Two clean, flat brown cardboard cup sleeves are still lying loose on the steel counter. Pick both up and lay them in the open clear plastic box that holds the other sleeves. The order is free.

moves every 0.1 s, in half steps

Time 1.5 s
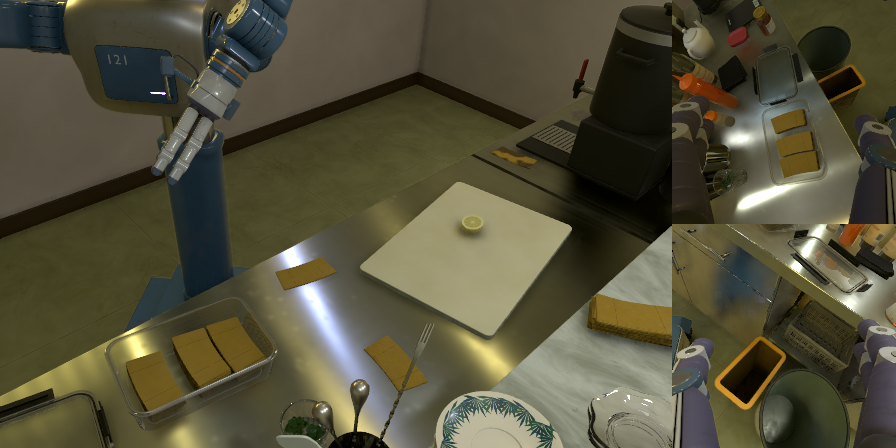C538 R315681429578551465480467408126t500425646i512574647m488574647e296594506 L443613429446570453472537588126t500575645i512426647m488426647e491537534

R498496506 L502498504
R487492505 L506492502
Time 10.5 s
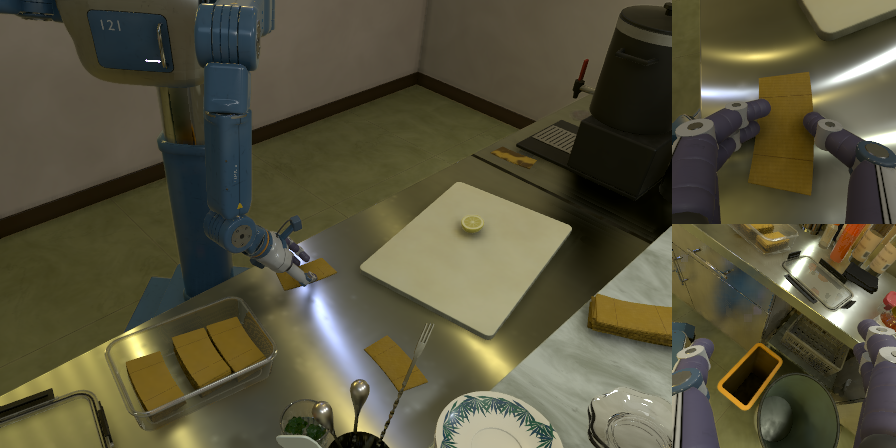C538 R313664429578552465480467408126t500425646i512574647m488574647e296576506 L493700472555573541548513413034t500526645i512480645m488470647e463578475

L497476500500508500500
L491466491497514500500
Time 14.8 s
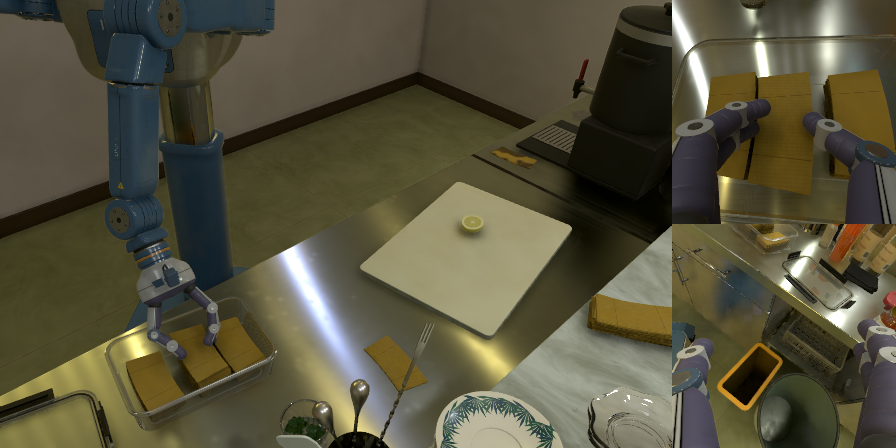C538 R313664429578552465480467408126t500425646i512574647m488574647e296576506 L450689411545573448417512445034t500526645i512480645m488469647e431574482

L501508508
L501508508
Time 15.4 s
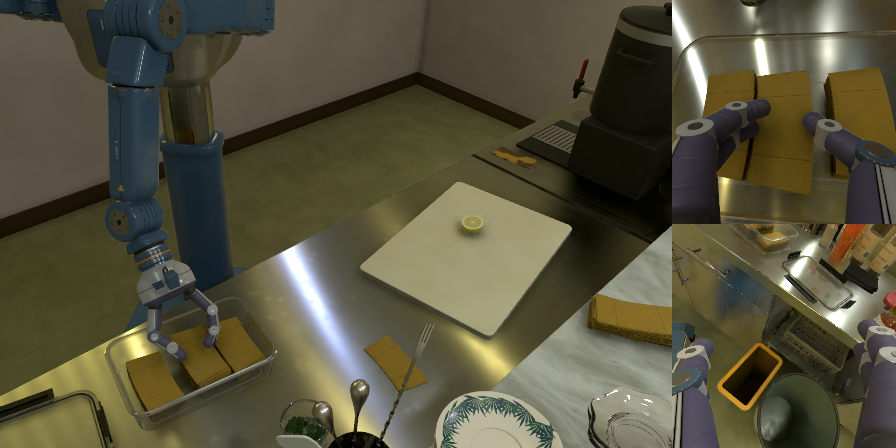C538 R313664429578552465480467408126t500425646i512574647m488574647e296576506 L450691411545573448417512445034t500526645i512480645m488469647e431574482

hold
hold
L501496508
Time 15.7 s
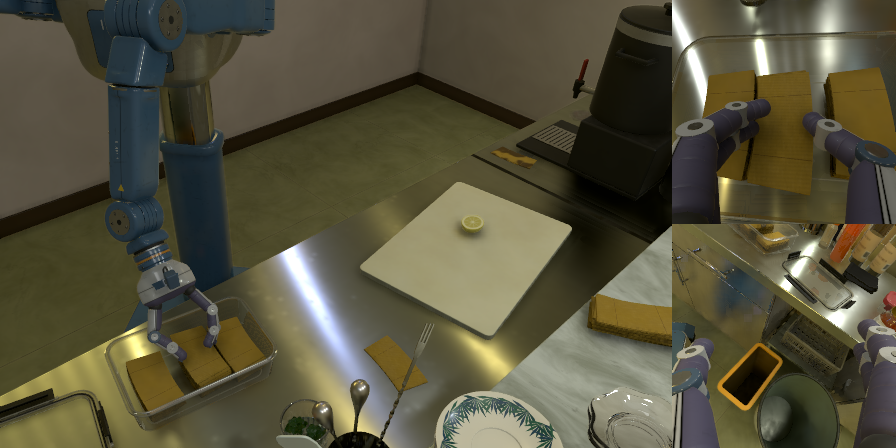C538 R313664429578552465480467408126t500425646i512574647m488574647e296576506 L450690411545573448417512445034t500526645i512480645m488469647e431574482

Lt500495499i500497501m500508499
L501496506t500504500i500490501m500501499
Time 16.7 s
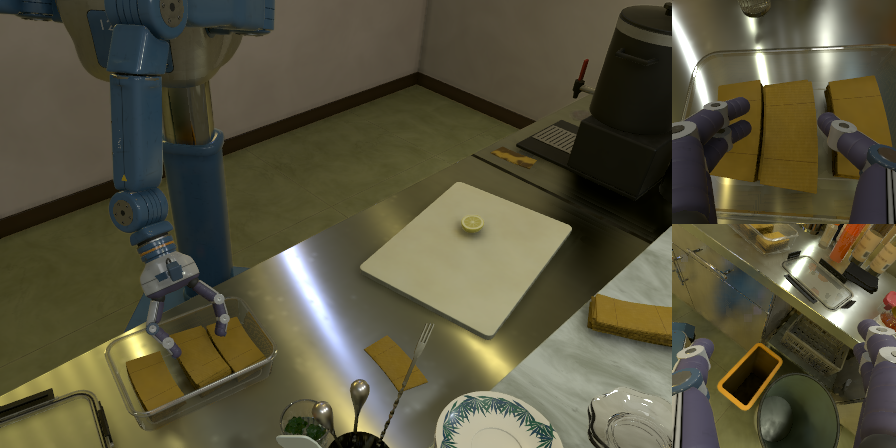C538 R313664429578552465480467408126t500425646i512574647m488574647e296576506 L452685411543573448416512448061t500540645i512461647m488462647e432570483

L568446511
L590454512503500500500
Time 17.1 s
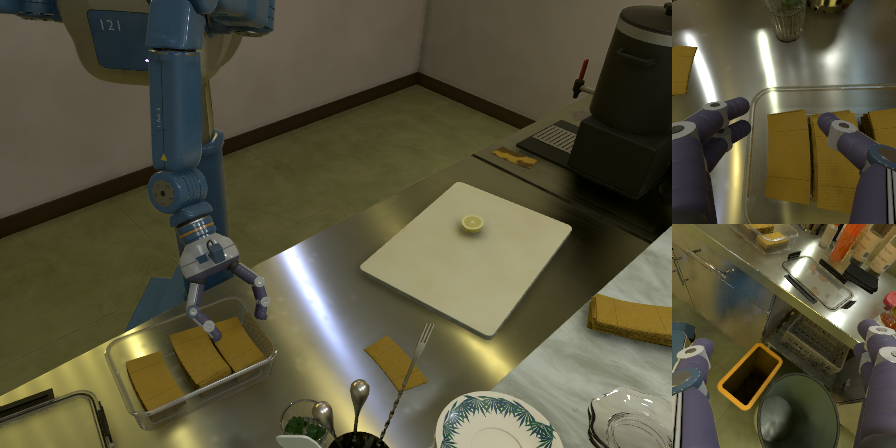C538 R313664429578552465480467408126t500425646i512574647m488574647e296576506 L471677412543575450416514448061t500540645i512461647m488461647e446559482

L610486514501492498500
L610492514500494497500
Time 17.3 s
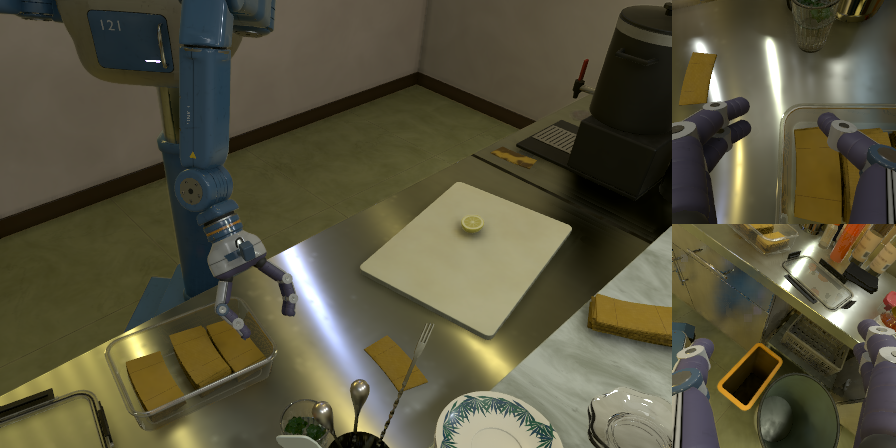C538 R313664429578552465480467408126t500425646i512574647m488574647e296576506 L482675413544575452417514446061t500540645i512461647m488461647e457557482

L610500514500494497500
L611504512498492499500
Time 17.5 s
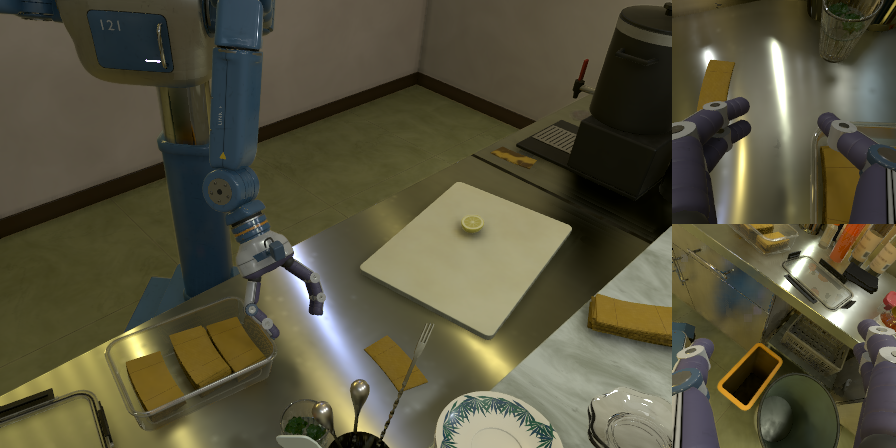C538 R313664429578552465480467408126t500425646i512574647m488574647e296576506 L494676414545575452418514444061t500540645i512461647m488461647e469558482

L608510513496492499500
L609516516
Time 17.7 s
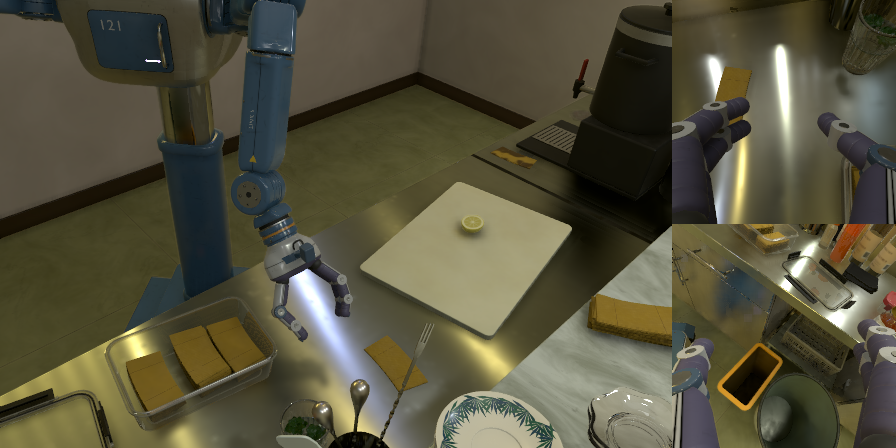C538 R314664429578552465480467408126t500425646i512574647m488574647e296576506 L505677414546575452419513442061t500540645i512461647m488461647e481559483

L609522516497496498500
L607528515495496497500
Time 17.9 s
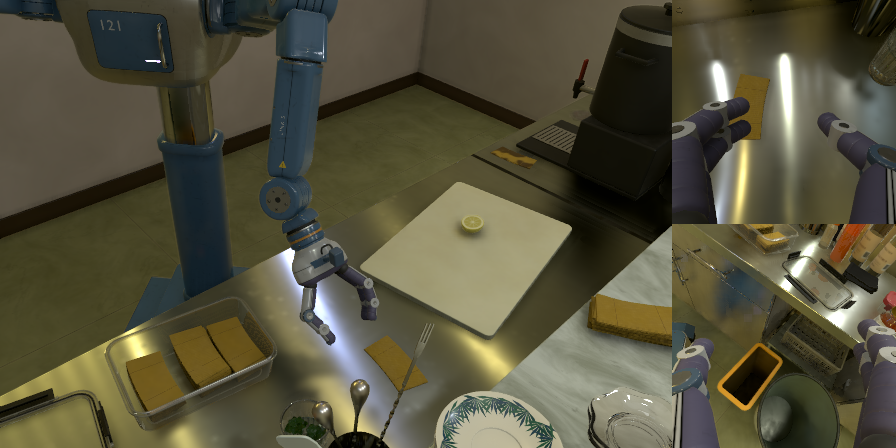C538 R313664429578552465480467408126t500425646i512574647m488574647e296576506 L516680415547574452420513441061t500540645i512461647m488461647e491563485

L602536516495498497500
L590548515497502498500
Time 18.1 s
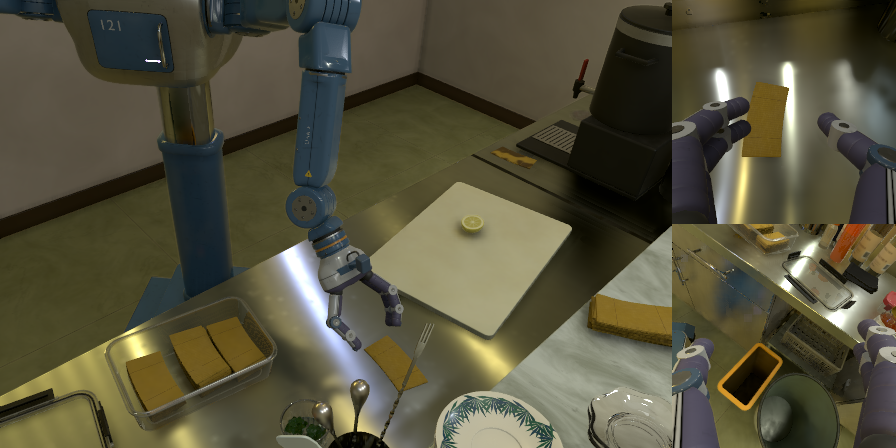C538 R314664429578552465480467408126t500425646i512574647m488574647e296576506 L524683416547573451420512441061t500540645i512461647m488461647e499568487

L577556513498506496500
L552554513500508497500
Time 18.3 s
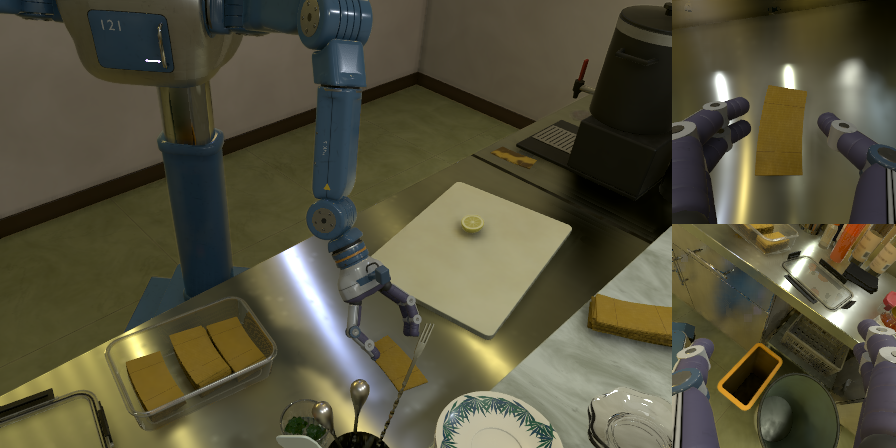C538 R314663429578552465480467408126t500425646i512574647m488574647e296576506 L534691416547572449419512443061t500540645i512461647m488461647e504574488

L528548512503510500500
L513528509
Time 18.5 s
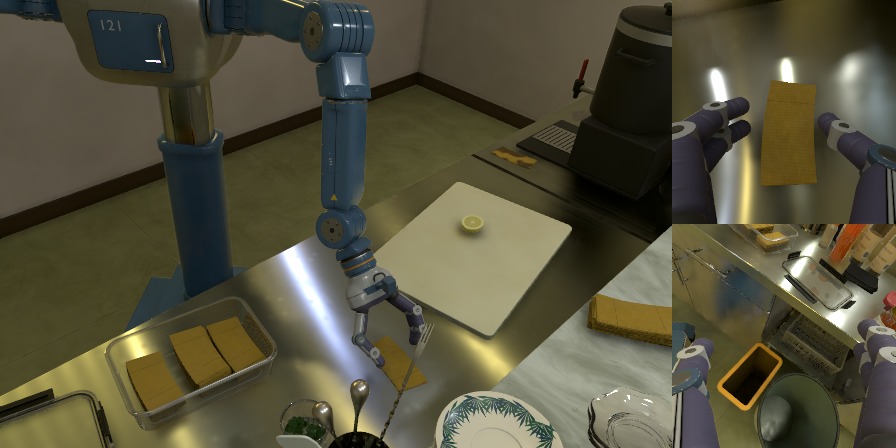C538 R314664429578552465480467408126t500425646i512574647m488574647e296576506 L536696417544573448416513447061t500540645i512461647m488461647e505579488

L506506509
L503498510
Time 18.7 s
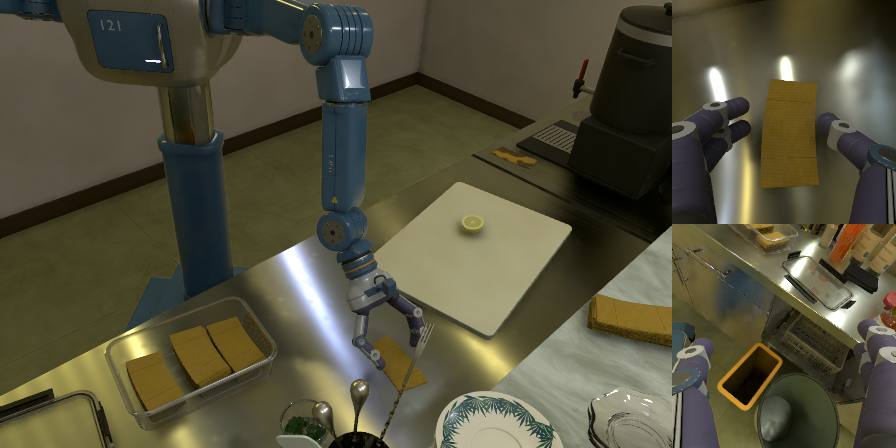C538 R313664429578552465480467408126t500425646i512574647m488574647e296576506 L536696417544573448416513447061t500540645i512461647m488461647e505580487

hold
hold
L503502507500500500500
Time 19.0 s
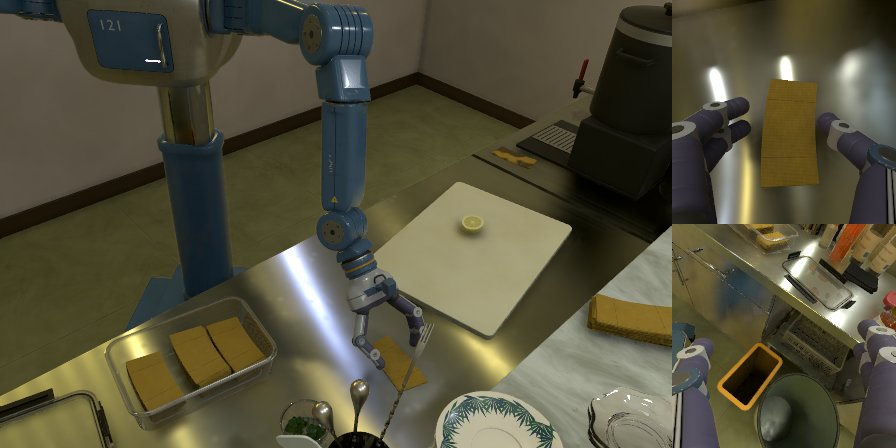C538 R313664429578552465480467408126t500425646i512574647m488574647e296576506 L536696417544573448416513447061t500540645i512461647m488461647e505580487

L501506506500502500500
L500508507
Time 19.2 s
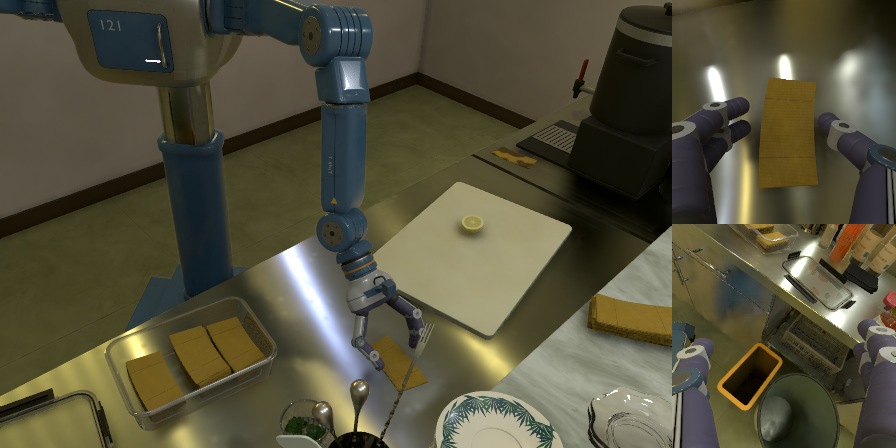C538 R313664429578552465480467408126t500425646i512574647m488574647e296576506 L536697416544573447416512447061t500540645i512461647m488461647e504581487

L500508507500502500500
L503508507
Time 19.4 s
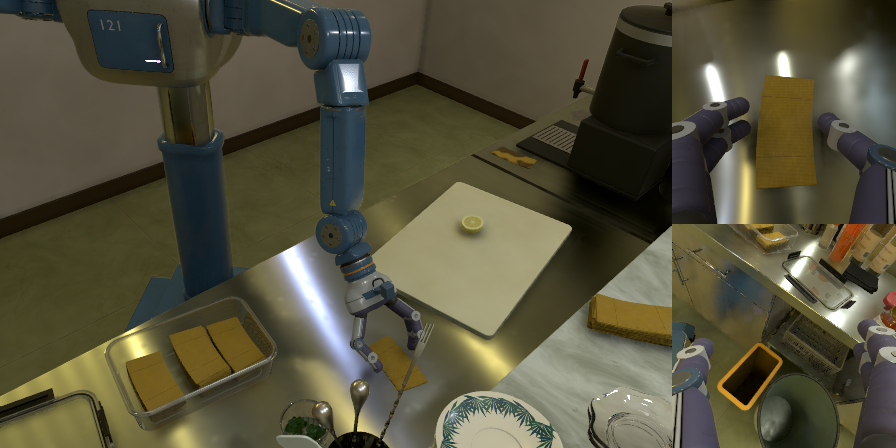C538 R313664429578552465480467408126t500425646i512574647m488574647e296576506 L535699416543573447415512448061t500540645i512461647m488461647e504582487

L504506508
L504506508
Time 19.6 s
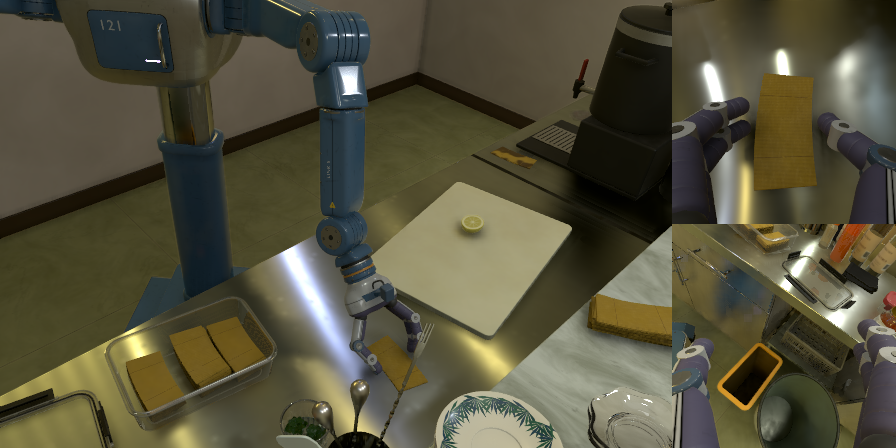C538 R313664429578552465480467408126t500425646i512574647m488574647e296576506 L535699416543573447415512448061t500540645i512461647m488461647e504583486

L504506508
L504506508
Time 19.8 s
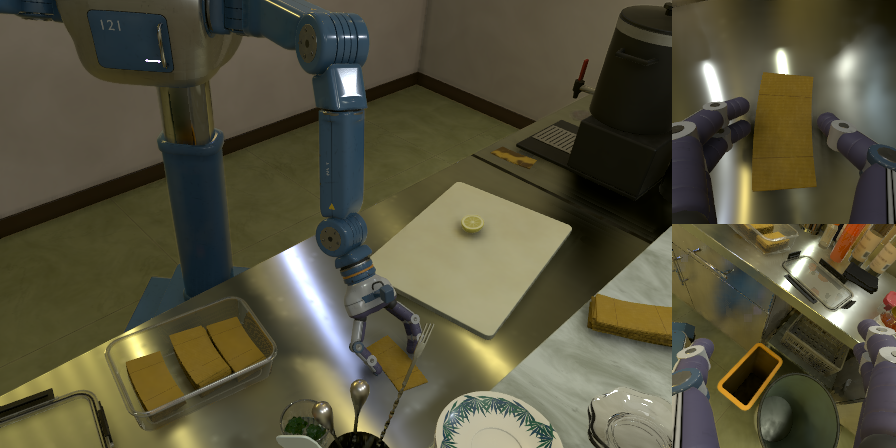C538 R313664429578552465480467408126t500425646i512574647m488574647e296576506 L535700416543573446415512448061t500539645i512461647m488461647e503583486

L504496508
hold
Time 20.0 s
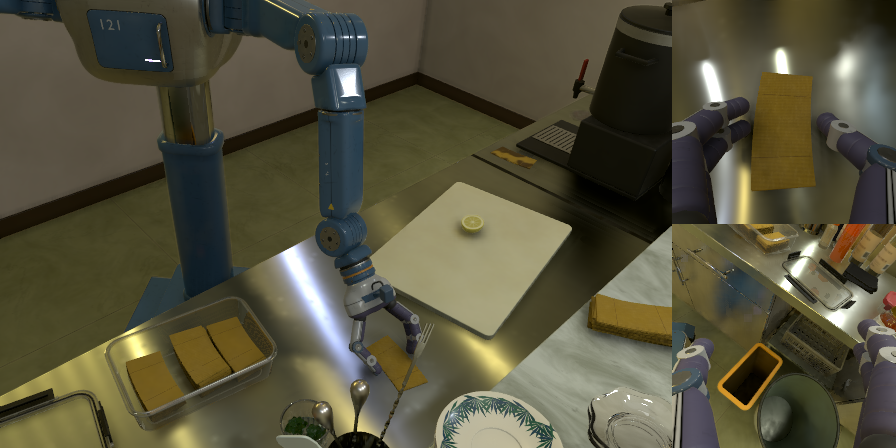C538 R313664429578552464480467408126t500425646i512574647m488574647e296576506 L535700416542573446415511448061t500539645i512461647m488461647e503583486

hold
hold
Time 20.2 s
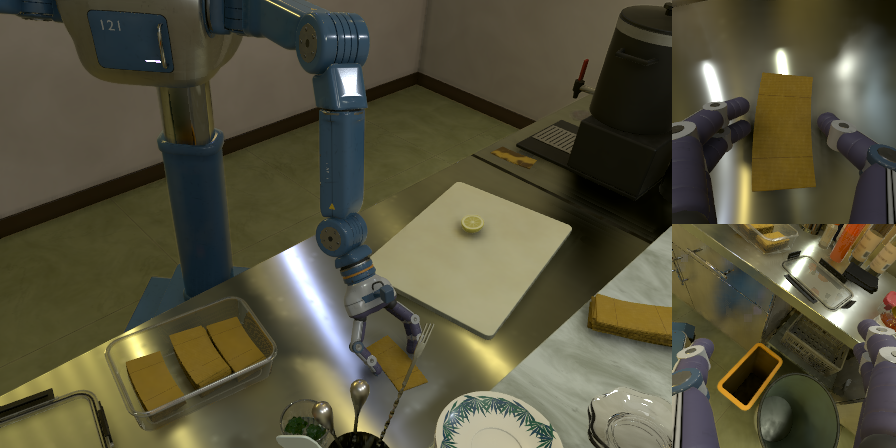C538 R314664428578552465480467408126t500425646i512574647m488574647e296576506 L535700416543573447415512448061t500540645i512461647m488461647e503583486

hold
hold
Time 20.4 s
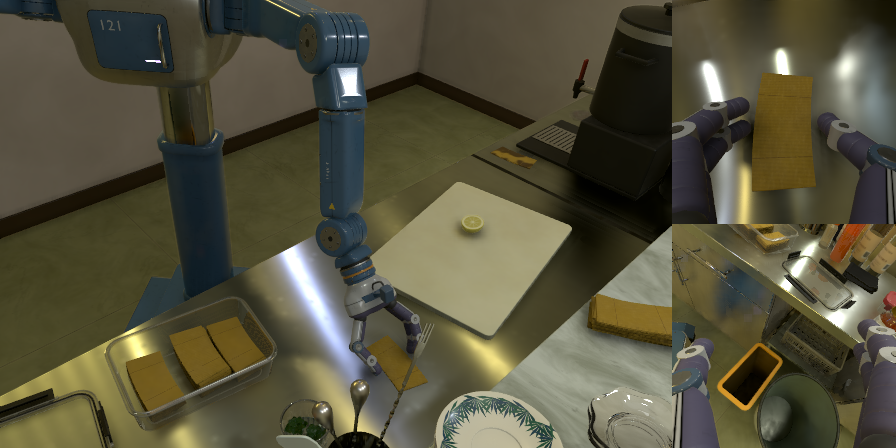C538 R313664429578552465480467408126t500425646i512574647m488574647e296576506 L535700416543573447415512448061t500540645i512461647m488461647e503583486

L506498509t500488500i500512500m500512500
hold
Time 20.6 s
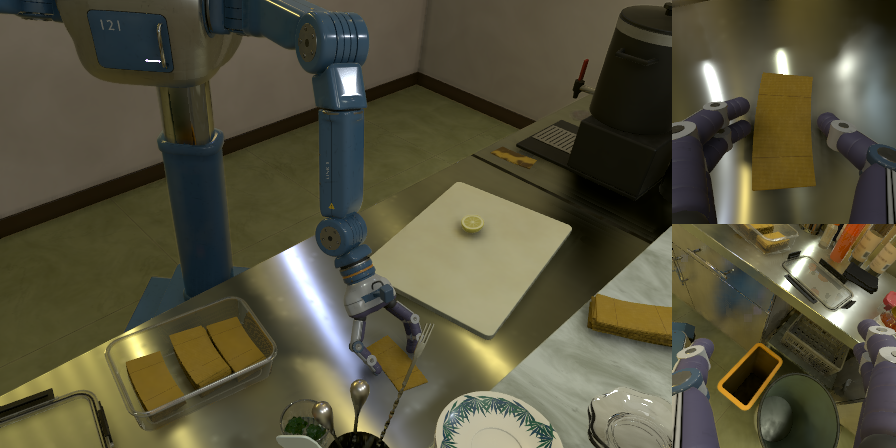C538 R313664429578552465480467408126t500425646i512574647m488574647e296576506 L535700416543573447415512448058t500538645i512463647m488463647e503583486

Lt500488500i500512500m500512500
Lt500499500i500501500m500501500
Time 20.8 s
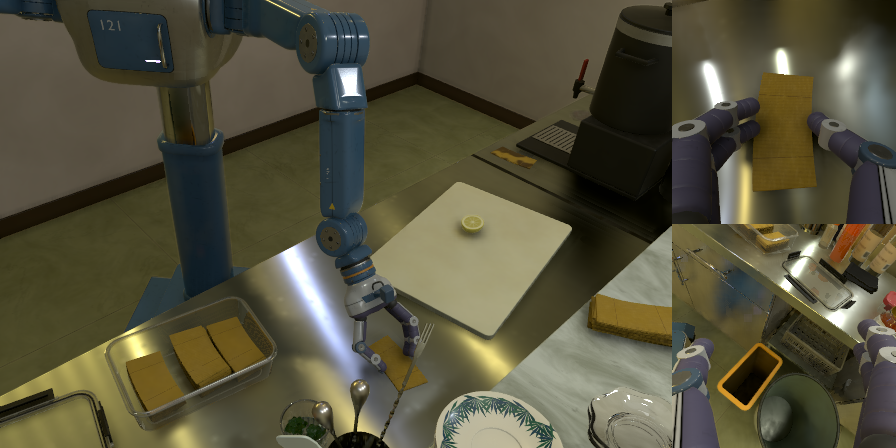C538 R314664429578552465480467408126t500425646i512574647m488574647e296576506 L535700416543573447415512448043t500530645i512470647m488470647e503583486

Lt500495499i500504499m500504499
Lt500492498i500505499m500507499
